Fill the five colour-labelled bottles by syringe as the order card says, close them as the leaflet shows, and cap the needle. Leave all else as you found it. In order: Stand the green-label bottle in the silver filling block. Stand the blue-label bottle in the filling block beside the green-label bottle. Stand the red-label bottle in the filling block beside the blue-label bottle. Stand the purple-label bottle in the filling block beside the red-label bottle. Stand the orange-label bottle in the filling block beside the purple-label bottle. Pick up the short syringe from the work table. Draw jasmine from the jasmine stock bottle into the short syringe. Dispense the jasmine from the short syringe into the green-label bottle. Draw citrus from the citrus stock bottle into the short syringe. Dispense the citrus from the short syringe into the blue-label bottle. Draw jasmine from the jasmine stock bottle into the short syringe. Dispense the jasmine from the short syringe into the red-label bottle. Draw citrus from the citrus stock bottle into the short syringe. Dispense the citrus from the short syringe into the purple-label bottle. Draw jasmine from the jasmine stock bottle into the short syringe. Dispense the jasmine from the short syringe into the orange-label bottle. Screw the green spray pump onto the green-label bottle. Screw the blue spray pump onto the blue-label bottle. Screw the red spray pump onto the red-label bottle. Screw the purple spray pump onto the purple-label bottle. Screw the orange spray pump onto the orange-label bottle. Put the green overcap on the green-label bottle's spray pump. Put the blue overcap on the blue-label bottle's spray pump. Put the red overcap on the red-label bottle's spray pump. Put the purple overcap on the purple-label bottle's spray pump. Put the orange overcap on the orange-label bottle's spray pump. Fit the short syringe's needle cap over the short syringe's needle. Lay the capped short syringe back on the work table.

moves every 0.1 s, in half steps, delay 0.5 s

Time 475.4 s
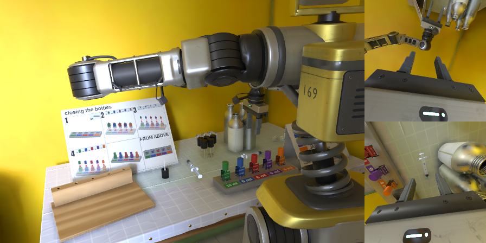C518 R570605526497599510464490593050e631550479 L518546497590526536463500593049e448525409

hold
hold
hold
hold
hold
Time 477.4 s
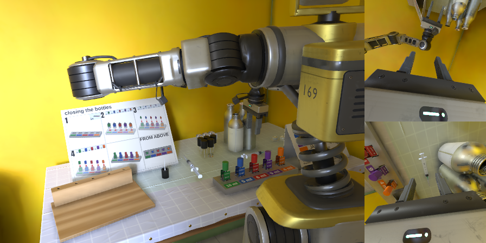C518 R570605526497599510464490593050e631550479 L518546497590526536463500593049e448525409

done
